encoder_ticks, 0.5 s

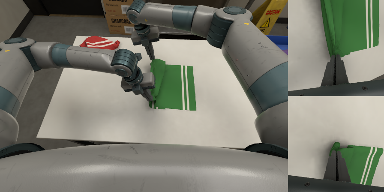R joints 79 7 -94 70 -105 96 -112, 663 -46 876, -2 -28 -96, -7 -96 29, 2. L joints 68 26 -92 127 64 -72 97, 405 -26 877, -2 -35 -94, -6 -93 35, 2. Torso joints 756. Base. Head 0 63. Camera 120 1 1460, 45 0 -89, 0 -100 0
2943,2124,977,2841,855,3145,778,2,2820,2348,998,3494,2778,1231,3155,2,756,0,0,2048,2049,2763

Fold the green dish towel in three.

2911,1971,918,2629,823,3161,733,3,2737,2497,992,3484,2753,1422,2997,1,756,0,0,2048,2048,2763
